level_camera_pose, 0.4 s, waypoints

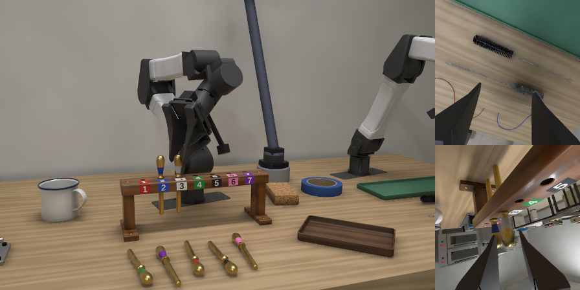R -79 197 849, -45 58 -67, 82 -1 -57, 34. L 618 236 989, -1 100 1, 88 1 48, 75. Camera 348, 0 19 98, 100 -1 0
R480549462455558433582499443034 L654559497499600501588501548075

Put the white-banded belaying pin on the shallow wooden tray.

R480549462455558432583499444030
